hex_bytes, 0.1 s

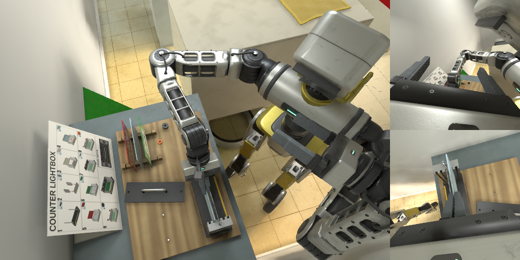R 14 783 186, 16 83 -53, -96 0 -27, 2. L 175 414 217, -72 6 69, 61 53 59, 110. Base. Camera 1845, -2 89 46, 100 3 0

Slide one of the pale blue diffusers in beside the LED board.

78B8008AE800800800FFF800800800800800800000800800800
